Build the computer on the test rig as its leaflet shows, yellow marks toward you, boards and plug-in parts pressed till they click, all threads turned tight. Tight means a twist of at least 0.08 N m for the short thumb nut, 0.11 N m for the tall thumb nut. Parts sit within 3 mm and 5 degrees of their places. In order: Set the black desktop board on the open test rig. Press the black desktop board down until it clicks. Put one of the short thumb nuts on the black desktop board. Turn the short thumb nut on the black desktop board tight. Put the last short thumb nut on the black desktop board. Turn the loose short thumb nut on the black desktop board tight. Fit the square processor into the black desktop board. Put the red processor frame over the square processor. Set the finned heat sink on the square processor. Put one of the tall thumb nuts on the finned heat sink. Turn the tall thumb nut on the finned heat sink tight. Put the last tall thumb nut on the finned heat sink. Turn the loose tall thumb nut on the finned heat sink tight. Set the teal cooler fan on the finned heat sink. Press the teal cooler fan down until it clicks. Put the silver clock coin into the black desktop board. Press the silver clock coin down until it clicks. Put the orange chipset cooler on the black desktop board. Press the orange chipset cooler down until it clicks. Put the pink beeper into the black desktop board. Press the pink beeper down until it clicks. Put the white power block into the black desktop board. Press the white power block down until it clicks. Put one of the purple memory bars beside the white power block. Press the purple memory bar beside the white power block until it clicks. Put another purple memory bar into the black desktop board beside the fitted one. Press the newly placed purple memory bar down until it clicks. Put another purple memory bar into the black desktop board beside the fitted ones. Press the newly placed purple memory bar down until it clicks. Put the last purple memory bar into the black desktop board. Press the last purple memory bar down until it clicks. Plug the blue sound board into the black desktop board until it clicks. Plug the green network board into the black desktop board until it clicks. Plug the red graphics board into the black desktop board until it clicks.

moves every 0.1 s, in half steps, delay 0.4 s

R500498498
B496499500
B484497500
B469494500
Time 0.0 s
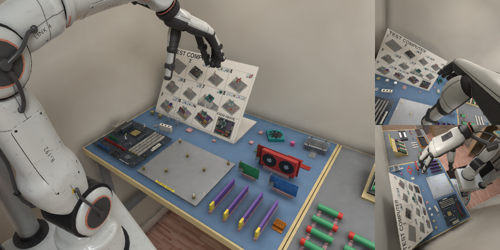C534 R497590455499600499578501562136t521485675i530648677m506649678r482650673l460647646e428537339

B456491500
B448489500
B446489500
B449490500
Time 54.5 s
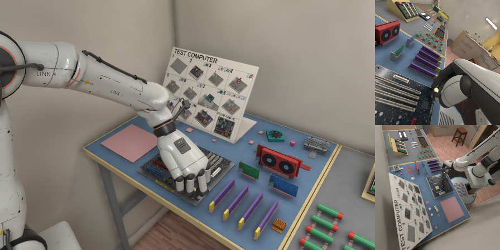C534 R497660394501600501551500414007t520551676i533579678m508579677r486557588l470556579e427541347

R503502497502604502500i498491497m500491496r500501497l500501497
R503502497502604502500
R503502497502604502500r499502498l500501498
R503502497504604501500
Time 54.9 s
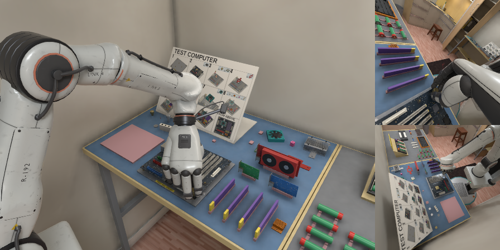C534 R497660395501600500475500403006t520551677i533579678m509580678r486558583l470558575e440549358

R501500494504602501500
R501500496504572501500r500502499
R501500496504532501500
hold
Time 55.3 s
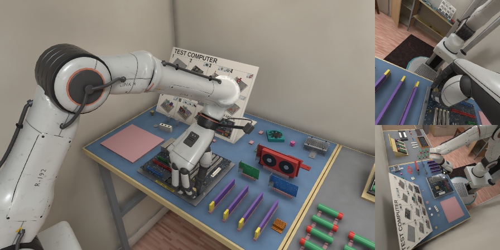C534 R497660395501600499414500450006t520552677i534579678m509580678r486560580l469559572e451554356

hold
R500500498502498500500t503512497i499494498m499494498
R500500498502494500500t501503499i500499499m500498499
R500500498500484500500t500499500i500501500m500501500
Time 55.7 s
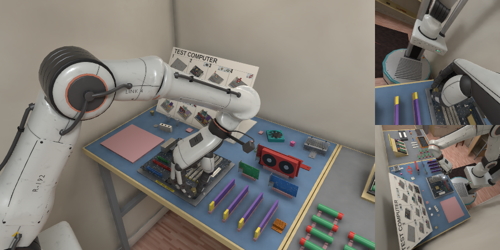C534 R497660395500600499402500480006t520552677i534579678m509580678r486561580l469559572e453553352

R500500498500470498500t500499500i500501500m500501500
R500498498500440498500t500498500i499502500m500502500
R498496498500412500500t500497500i499502500m500503500
R498496500498398500500t500496500i500504500m501504500
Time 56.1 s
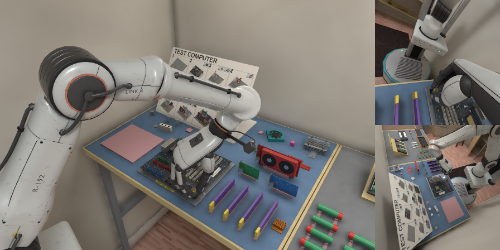C534 R497660395499600500403499475009t520550677i534580678m509581678r486561580l469559572e453553353

R498496502498394498500i500503500
R498498502498394498500t500499500
R498496500497396497500t501501500i500501500r500497504l501498505
R498496500497398497500m499500500r500498504l500498505
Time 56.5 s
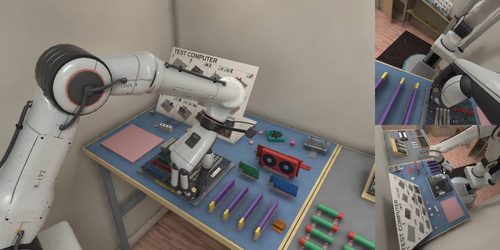C534 R498660394499600501434501425015t520547677i533583678m509584678r486561580l469559572e448552357

R498496502498394498500r500497509l501498508
R498498500500394498500
R497496497500398498500r500500505l500500504
R497496497500398498500r500500503l500500502
